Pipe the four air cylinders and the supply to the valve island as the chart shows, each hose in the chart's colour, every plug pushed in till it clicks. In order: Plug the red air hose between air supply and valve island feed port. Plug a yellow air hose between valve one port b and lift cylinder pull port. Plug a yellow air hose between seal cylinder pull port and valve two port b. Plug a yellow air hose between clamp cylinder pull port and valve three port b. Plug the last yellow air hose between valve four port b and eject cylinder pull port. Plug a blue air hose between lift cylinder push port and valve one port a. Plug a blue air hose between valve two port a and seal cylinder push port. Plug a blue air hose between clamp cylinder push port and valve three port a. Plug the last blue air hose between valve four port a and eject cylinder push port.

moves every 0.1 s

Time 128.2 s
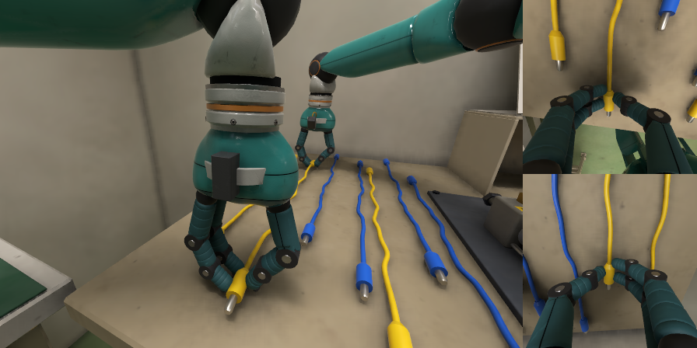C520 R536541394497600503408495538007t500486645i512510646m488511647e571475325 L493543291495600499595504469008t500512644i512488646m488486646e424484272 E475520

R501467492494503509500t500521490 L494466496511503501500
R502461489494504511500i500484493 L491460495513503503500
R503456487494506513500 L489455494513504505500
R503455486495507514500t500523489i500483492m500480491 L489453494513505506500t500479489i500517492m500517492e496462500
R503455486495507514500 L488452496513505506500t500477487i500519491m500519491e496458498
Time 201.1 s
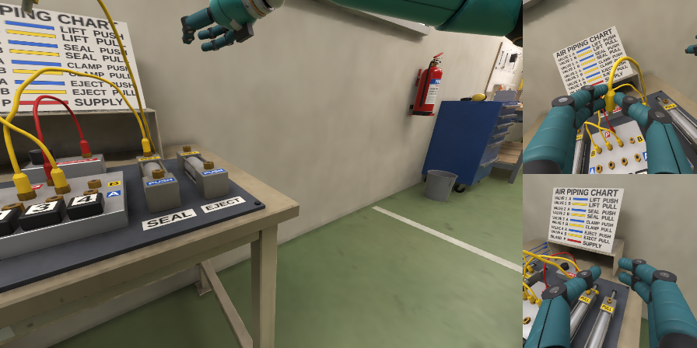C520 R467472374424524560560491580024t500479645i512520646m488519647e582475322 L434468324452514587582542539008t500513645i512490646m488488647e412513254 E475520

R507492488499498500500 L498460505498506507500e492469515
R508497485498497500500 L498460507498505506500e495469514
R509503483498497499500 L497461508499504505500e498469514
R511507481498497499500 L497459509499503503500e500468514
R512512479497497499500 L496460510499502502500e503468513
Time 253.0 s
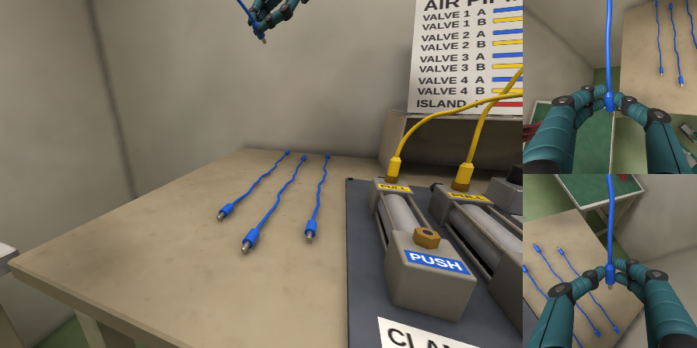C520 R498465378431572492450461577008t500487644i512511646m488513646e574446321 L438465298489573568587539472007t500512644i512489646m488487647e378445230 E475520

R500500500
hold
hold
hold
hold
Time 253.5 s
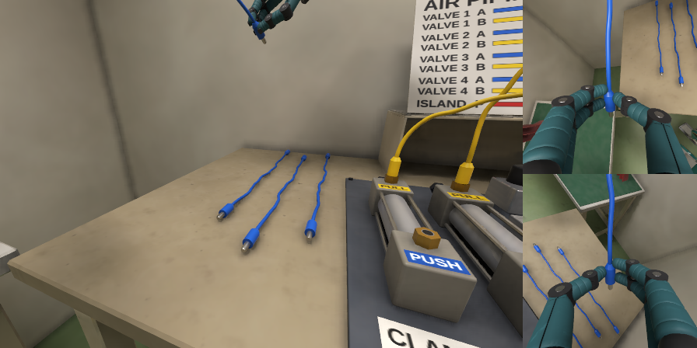C520 R499465378431572492449461577008t500487644i512511646m488513646e574446321 L437465298489573568587539472007t500512644i512489646m488487647e378445230 E475520

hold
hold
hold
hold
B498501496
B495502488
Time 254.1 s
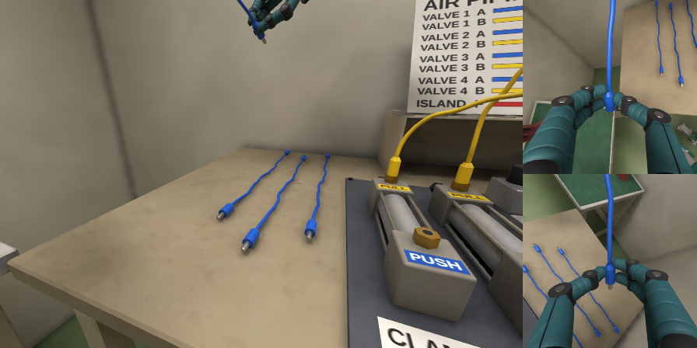C520 R498465378431572492449461577008t500487644i512511646m488513646e574446321 L437465298489573568588539472007t500512644i512489646m488487647e378445230 E475520

B490505478
B486507469
B482509461
B479511453
B476513445
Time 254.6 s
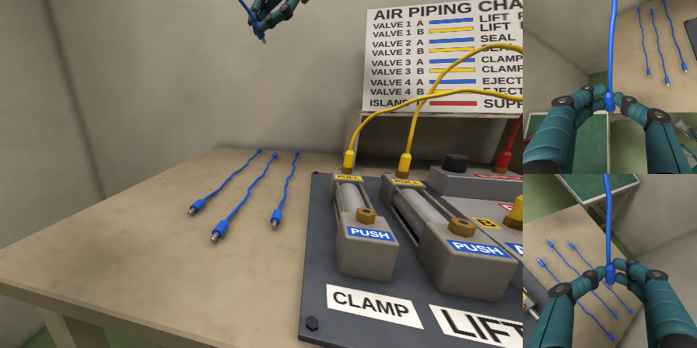C520 R498465378431572492449461577008t500487644i512511646m488513646e576446318 L437465298489573568588539472007t500512644i512489646m488487647e379445231 E475520

B474514438
B471516432
B469517428
B467518424
B466519420
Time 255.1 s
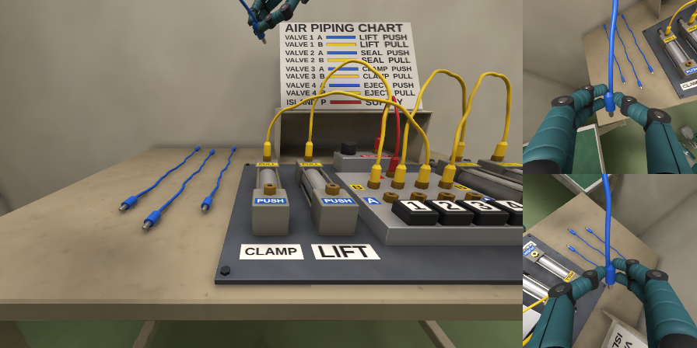C520 R499465378431572492450461577008t500487644i512511646m488513646e574446321 L437465298489573568587539472007t500512644i512489646m488487647e378445230 E475520

B465520418
B465520418
B465520418
B465520419
B467519423
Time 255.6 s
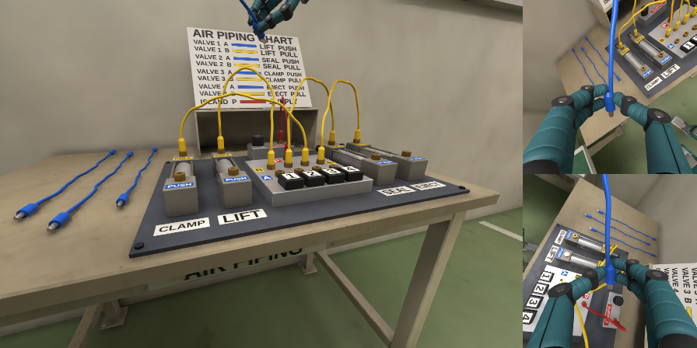C520 R499465378431572492450460577008t500487644i512511646m488513646e574446321 L438465298489573568587539472007t500512644i512489646m488487647e378445230 E475520

B468518427
B470516430
B473515436
B475514441
B478512449
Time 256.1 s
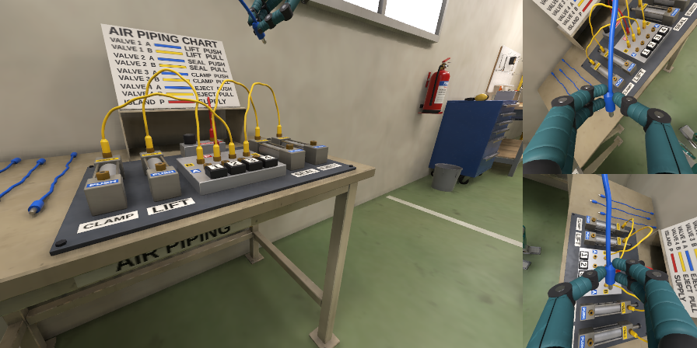C520 R499465378431572492450460577008t500487644i512511646m488513646e576446318 L438465298489573568587539472007t500512644i512489646m488487647e379445231 E475520

B481509457
B485507466
B489505475
B493504484
B497502493
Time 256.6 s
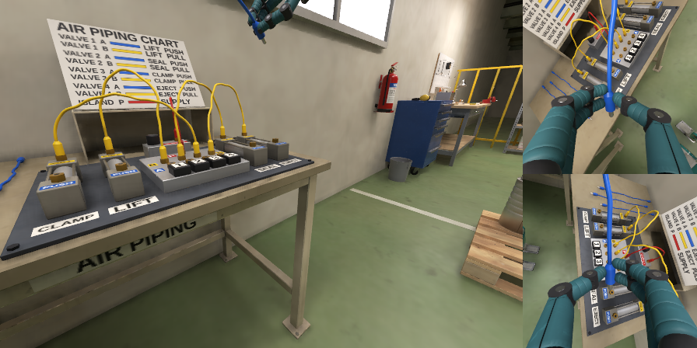C520 R499465378431572492450460577008t500487644i512511646m488513646e574446321 L437465298489573568587539472007t500512644i512489646m488487647e378445230 E475520

hold
hold
hold
hold
hold
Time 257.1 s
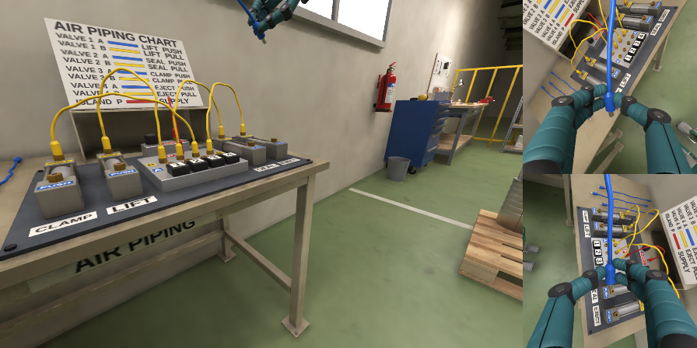C520 R499465378431572492449461577008t500487644i512511646m488513646e574446321 L438465298489573568587539472007t500512644i512489646m488487647e378445230 E475520

hold
hold
R497500499499502501500 L498500503501499500500
R493500498499504503500 L495500506503498500500
R487500496498507506500 L492500511506497499500
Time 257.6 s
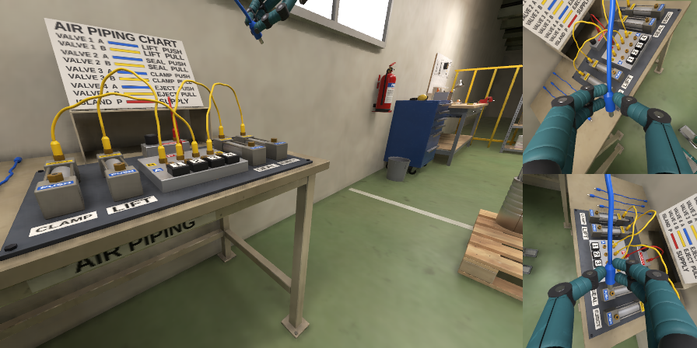C520 R496465377429570494454460579008t500487644i512511646m488513646e575446321 L436465300488571570588540475007t500512644i512489646m488487647e378446230 E475520

R482500495497509508500 L489500515509497499500
R478501494496511509500 L486501518510496499500
R476501493496513510500 L485501520511495499500
R475500493496513510500 L485501520511494498500
R475500492496513511500t500522488i500481491m500483492 L485500521511494498500
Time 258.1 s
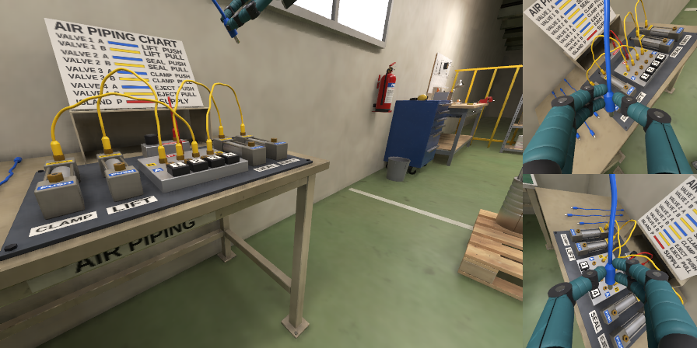C520 R483465374418557507479460589008t500487644i512511646m488513646e582450319 L428465310483557580591541491007t500512644i512489646m488487647e376451228 E475520

R475501492496513511500t500519491i500484493m500485494e510500496 L484500521511495499500
R475501493496513510500t500521490i500483492m500484493 L485501521512495499500
R475500493496513510500t500519491i500484493m500485494 L485501521512494499500e498510500
R475502492496512510500 L486502521511494499500
R477509493495511510500 L490508521510494498500
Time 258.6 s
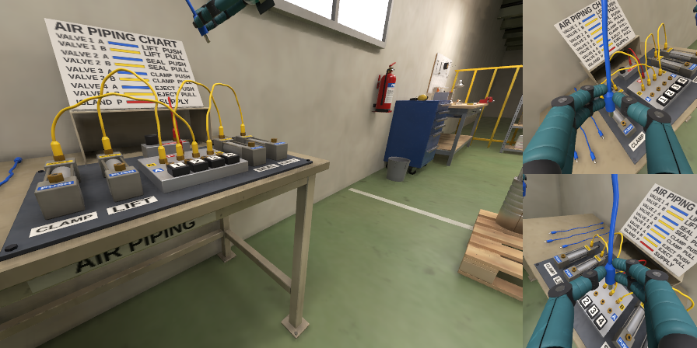C520 R471465371413543522506465593008t500487644i512511646m488513646e584449318 L421465321476541588592539507007t500512644i512489646m488487647e375458228 E475520

R479519495494509509500 L496518520510494497500
R482532497494507508500 L504528519509494496500t500480490i500517493m500519492
R486542498493505508500 L511537519507494495500t500477488i500519491m500521490
R488549498492503508500 L515544519507494494500t500481491i500516493m500518492
R489551499492502507500 L517546518507493494500e520550524
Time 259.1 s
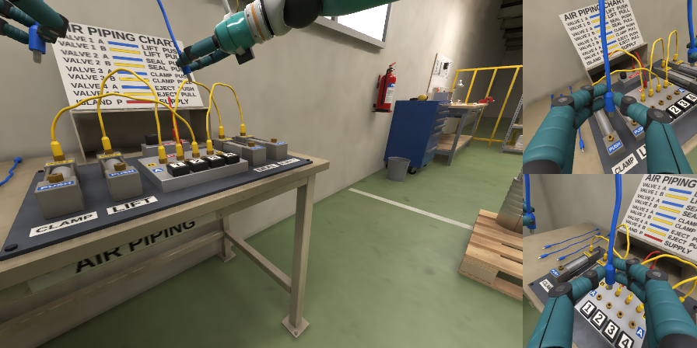C520 R461486370409532527522481596008t500487644i512511646m488513646e581455321 L424484332468529590593528524007t500511644i512489647m488487647e379474238 E475520

R488552499492502506500 L518547517507493495500e526563521
R488552500493502507500 L517546517506494495500e532570514
R488548501494501507500 L513543517506495496500t500480490i500517492m500519492e532565505
R487542502496501507500 L509539518507496498500t500477487i500520490m500521490e530555498
R485536503498501507500 L503535517508497500500t500475486i500522489m500523489e526547493
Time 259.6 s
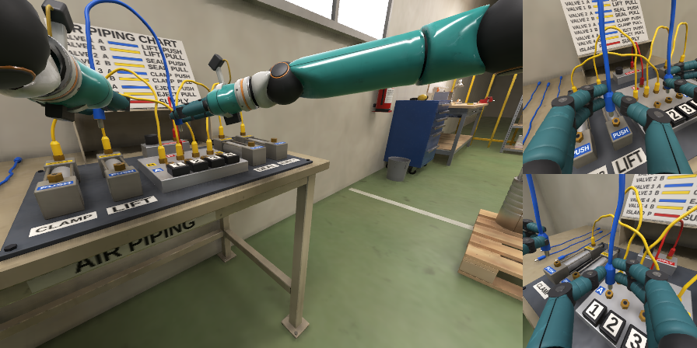C520 R454511370406524526525494597008t500487644i512511646m488513646e575483323 L431506342461522590592517536007t500511644i512489647m488487647e395507244 E475520

R483531503500501508500 L498531516508498501500t500474485m500525488e522540489
R484526504501501507500 L495526516507500502500i500523488e518532488
R486522505502501506500 L494522514506500502500e516525489
R490516504502501505500 L495517510504500502500t500477487i500521490m500523489e512518492
R494511502 L498511506503501502500t500479489i500519491m500521490e508512495
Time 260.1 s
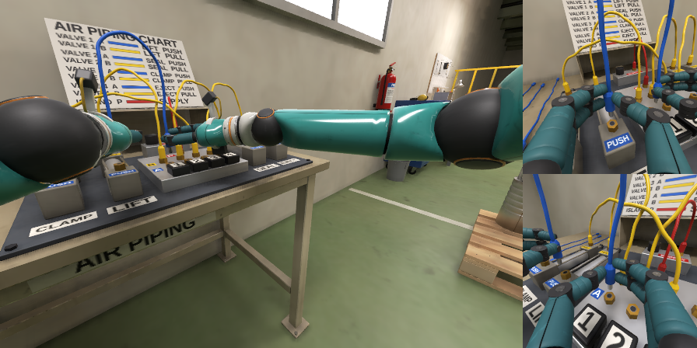C520 R446523372405513527527495596008t500487644i512511646m488513646e565511315 L429518349460511591591516539006t500511644i512489647m488487647e405523239 E475520

R497505501500500502500 L499505503t500483491i500516492m500518492
R499501500500500501500 L500502501
hold
hold
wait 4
R499501500 L500501500
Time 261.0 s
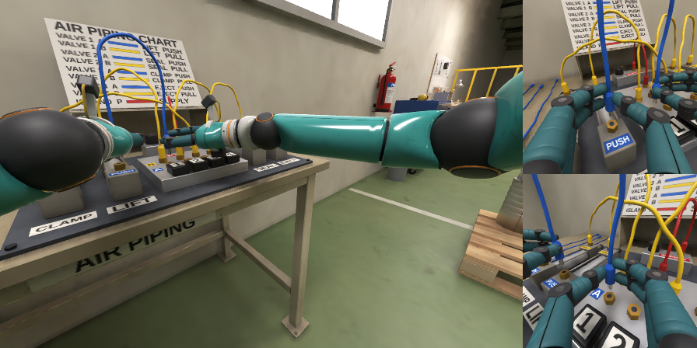C520 R446524372405512527527496596008t500487644i512511646m488513646e563513314 L429519349460510591591516538007t500511644i512488647m488486647e406524238 E475520

R499506499 L500505500499500500500
R499511499 L500509499498500501500e506507496
R499512499 L500511499e509511494
R499510500501500500500 L499511500e508510494
R500509500 L500509500
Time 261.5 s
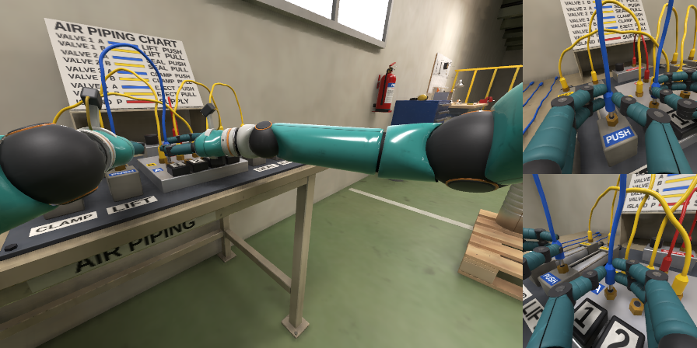C520 R445529371404512527526495596008t500487644i512511646m488513646e561517311 L429523349460511591591517538007t500511644i512488647m488487647e408528236 E475520

R500507500 L500507500
R500504500
L500503500
Rt500522488i500481491m500483492 Lt500479489i500519491m500521490
Rt500525486i500479490m500481491 Lt500477487i500521490m500523489
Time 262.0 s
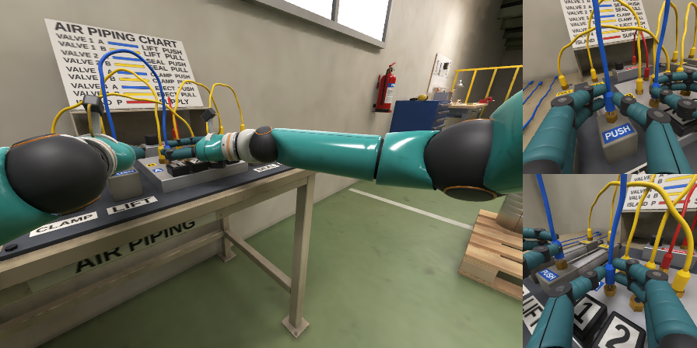C520 R445530372404512527527495596008t500487644i512511646m488513646e560519310 L429525349460511591591517538007t500511644i512488647m488486647e409529236 E475520

Rt500527484i500477488m500479490 Lt500474485i500523488m500525488
hold
R500503500500500499500 L500502500499500500500t500475485
R500505500499500497500 L500504500498500500500
R500508500498500495500 L500507500497500499500
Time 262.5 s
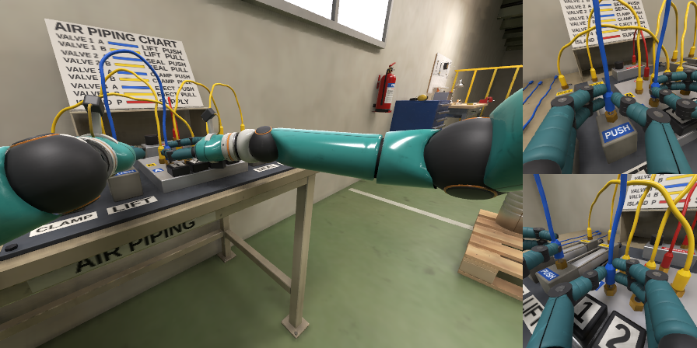C520 R445531372405513527527495596007t500488644i512511646m488513646e561518311 L429525349460511591591518538006t500510643i512488647m488486647e409529236 E475520

R499510499498500493500 L500512500496499498500
R500514499498500492500 L500514500496500498500
R500518500 L499516500497500499500
R500521500 L499518501
L499515501
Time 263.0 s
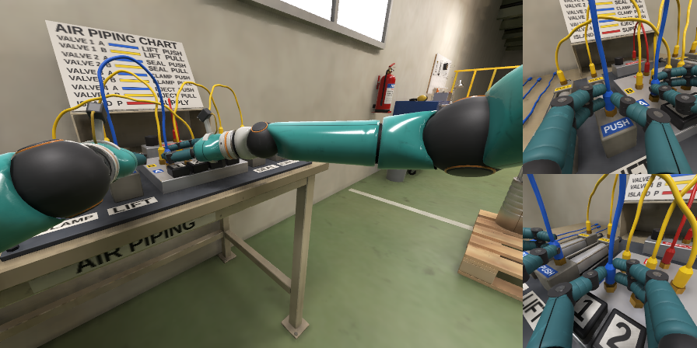C520 R445532372406520527527494596007t500488644i512512646m488513646e561513314 L429528350460514591591518537005t500509643i512487647m488487647e410530236 E475520

R500518500 L499515501
hold
hold
hold
hold
hold
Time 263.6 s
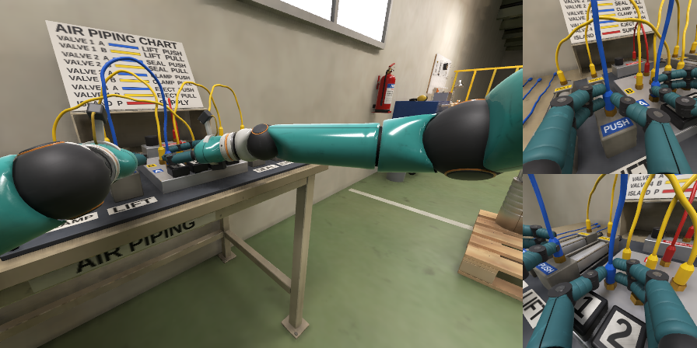C520 R445533372406520528527494596007t500488644i512512646m488514646e561514314 L429528350460513591591518538005t500509643i512487647m488487647e410530236 E475520

R499511500 L499510501
R499507500 L499506501
R499502500 L499501501e496496502
R499499500499499498500 L500498501
R499498500 L500497500t500477487m500524488
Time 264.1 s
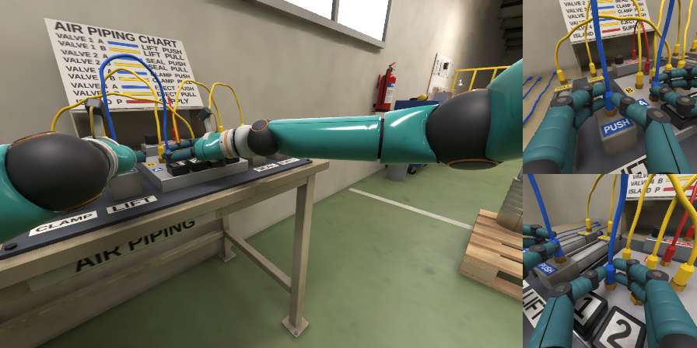C520 R445532372406522527526495596007t500488644i512511646m488514646e563511315 L429527349460516590591518537005t500509643i512487647m488487647e409529236 E475520

Lt500481490i500520491m500521490
Rt500521489i500481491m500482492 Lt500484493i500517493m500518492
Rt500520490i500482492m500484493 Lt500488495i500514495m500515494
Rm500483493 Lt500490496i500512495m500513495
Rt500514494i500488495m500488495 Lt500494497i500508496m500508496
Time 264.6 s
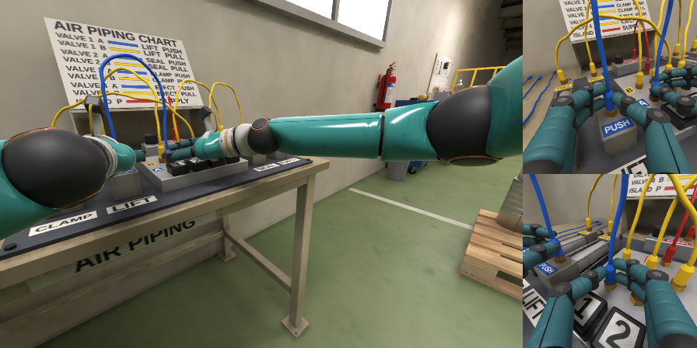C520 R445532371406522527526495596008t500488644i512511646m488514646e563510315 L429527349460516590591518537006t500510644i512488647m488487647e409529236 E475520

Rt500502499i500499499m500498499 Lt500503500i500499498m500499498
Rt500493501i500507500m500505500 Lt500509501i500493499m500494499
Rt500491501i500508500m500506500 Lt500510502i500493500m500493500
Rt500491501i500508500m500506500 Lt500509502i500493501m500493501
Rt500496501i500504501 L500505500t500504501i500497501m500497501
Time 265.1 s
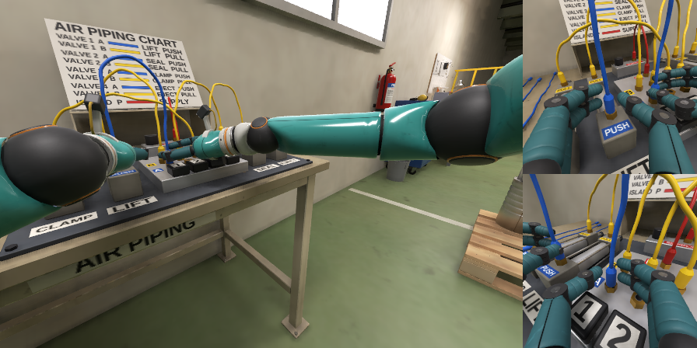C520 R445532371406522526526495596022t500480645i512519646m488519646e562510316 L429526349460516590591518537023t500520646i512481646m488481646e409529236 E475520

Rm500501500 Lt500501500i500499500m500499500
Rt500501500
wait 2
L500502500
L500502499
R503501499 L501501497
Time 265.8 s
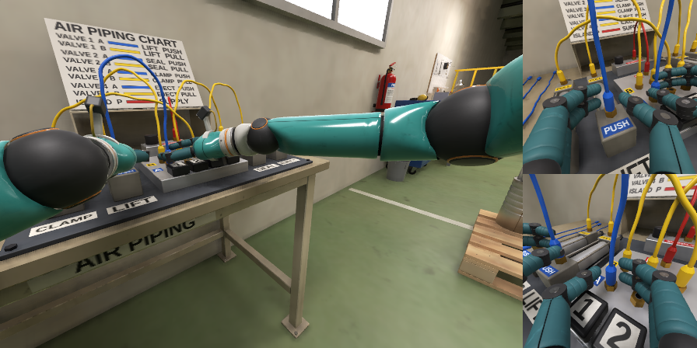C520 R445532371406522526526495596024t500479645i512520647m488520646e563510316 L429527349460516590591518537024t500521646i512480646m488480646e409529236 E475520

R506499498 L502499494
R512496497e515492503 L504496489
R518493496e521489503 L507493483
R522488495 L508488479
R523483493 L509482477e496500494
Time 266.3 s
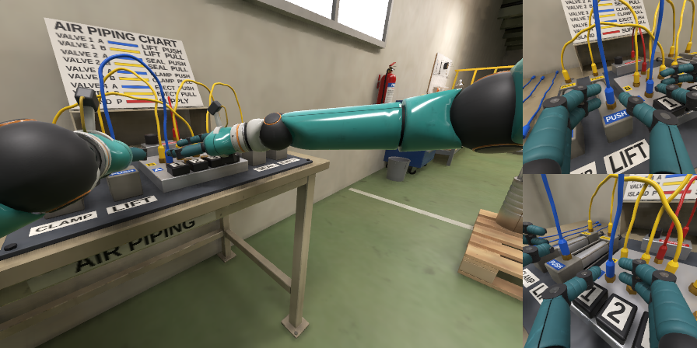C520 R452529370406522527526495596024t500479645i512520647m488520646e571505317 L432523342460516590591518537024t500521646i512480646m488480646e408530233 E475520

R525476493 L508475476e495498497
R524468494501499499500 L507469476499501501500e493495500
R520462496504498496500 L498464478496503503500e485488501
R514457497506498494500 L488460480494505504500e476479502
R509454499508498492500 L480457483492507506500e469471502
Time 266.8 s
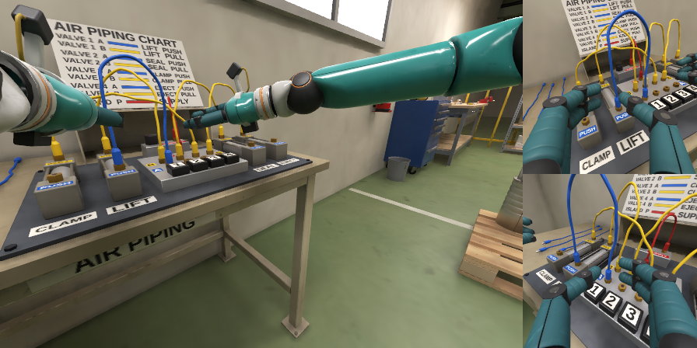C520 R463513367407524527525490596024t500479645i512520647m488520646e584483320 L433508331463518591592522533024t500521646i512480646m488480646e401525232 E475520

R508452501510497490500 L475455484490508507500e466464501
R508451502511497489500 L474454485489508507500e466459499
R508451502511497490500 L475454485489508508500e468456496
R507451501510497490500 L475455485489509508500e470456494
R507450502510498489500 L475454485489509507500e472455492
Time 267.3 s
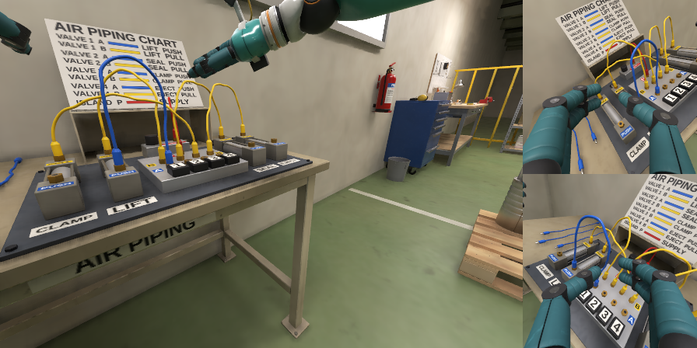C520 R469484368411536529516466593024t500479645i512520647m488520646e587454318 L419482321474532591591541511024t500521646i512480646m488480646e383504231 E475520

R506451502511498490500 L475456485489508507500e476456490
R506451502511498491500 L476456485490508507500
R505463501508498492500 L481466488492507505500
R503475501505498494500 L487477492495505503500
R501488501503499497500 L494489497
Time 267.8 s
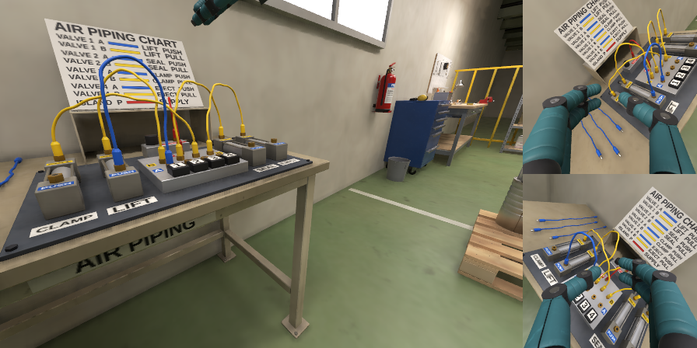C520 R472463369417545532507450586024t500479645i512520647m488520646e586444316 L408463314482544588586550492024t500521646i512480646m488480646e375485226 E475520

R500496500 L498496499499501501500
L500500500
hold
R500500500
B503499505
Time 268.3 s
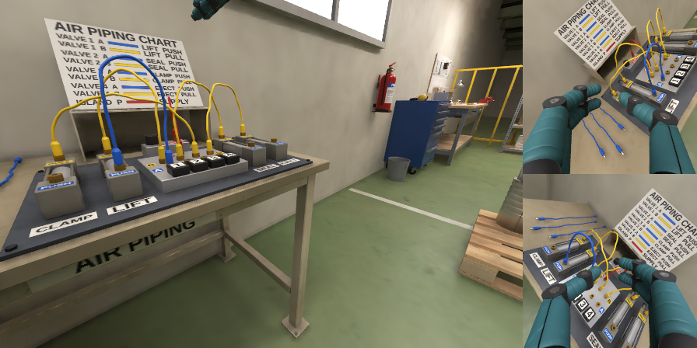C520 R472462369417545533506449586024t500479645i512520647m488520646e586443316 L407462314482545588585551491024t500521646i512480646m488480646e374484226 E475520

B508498514
B514497524
B520497534
B526496544
B531495552
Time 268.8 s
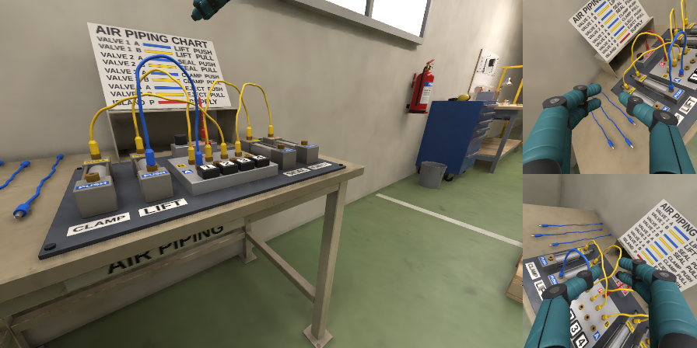C520 R472462369417545533506449586024t500479645i512520647m488520646e586444316 L407461314482545588585551491024t500521646i512480646m488480646e374484226 E475520

B535495559
B539494565
B542494571
B544494575
B546494578
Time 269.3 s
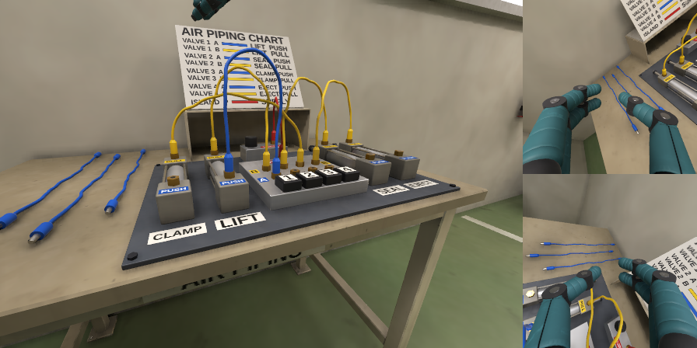C520 R472462369417545532506449586024t500479645i512520647m488520646e586443316 L407462314482545588585551491024t500521646i512480646m488480646e374484226 E475520

B548494581
B547494581
B547494581
B546494578
B544494575
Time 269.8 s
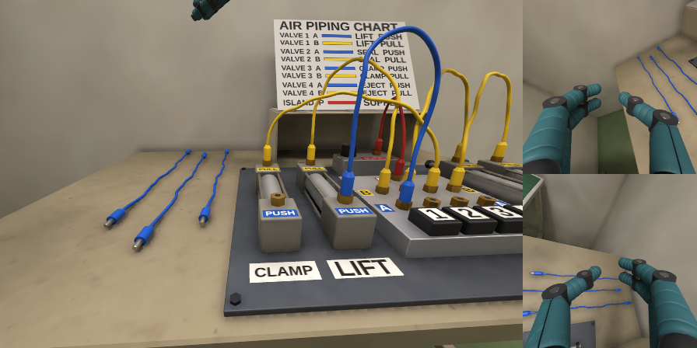C520 R472462369417545532506449586024t500479645i512520647m488520646e590443311 L407462314482545588586551491024t500521646i512480646m488480646e375484227 E475520

B542494571
B538494565
B534495558
B530496550
B525496542
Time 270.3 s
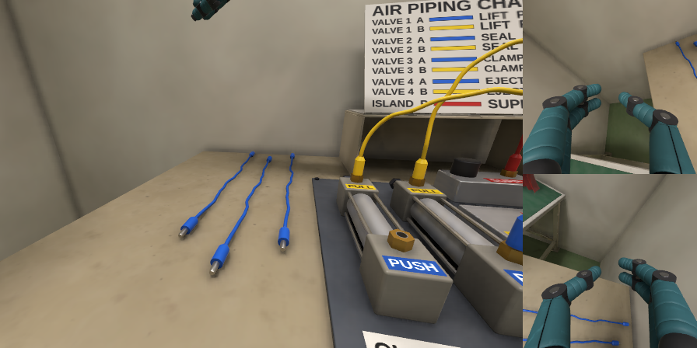C520 R472462369417545532506449586024t500479645i512520647m488520646e588443313 L407462314482545588586551491024t500521646i512480646m488480646e375484226 E475520

B519496533
B514497524
B508499514
hold
hold
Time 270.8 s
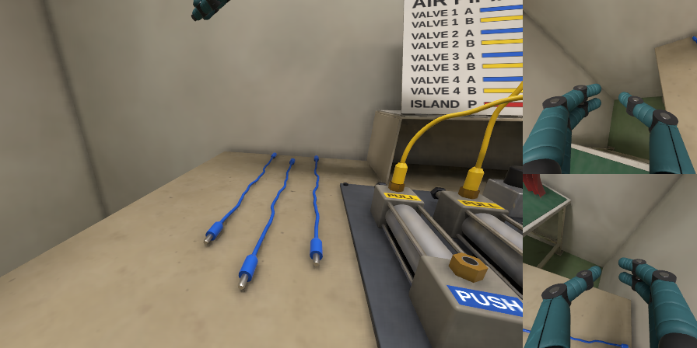C520 R472462369417545533506449586024t500479645i512520647m488520646e586443316 L407462314482545588586551491024t500521646i512480646m488480646e375484226 E475520

hold
hold
hold
hold
hold
hold
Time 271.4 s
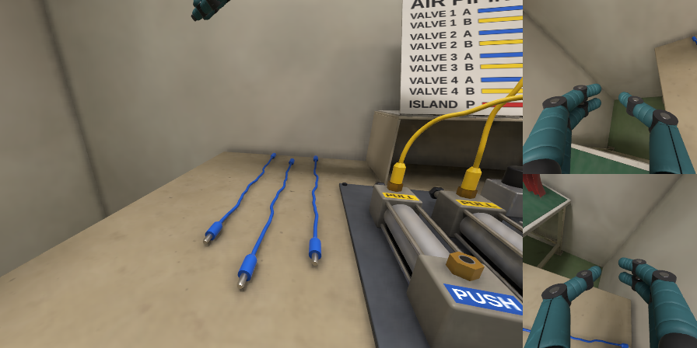C520 R472462369417545533506449586024t500479645i512520647m488520646e586443316 L407462314482545588586551491024t500521646i512480646m488480646e374484226 E475520

hold
R504504502500498498500 L506504500498500499500
R509508503501496496500 L515508500496499499500
R516514505502494493500 L527514500493499498500
R521518507502491490500 L537519500491499497500
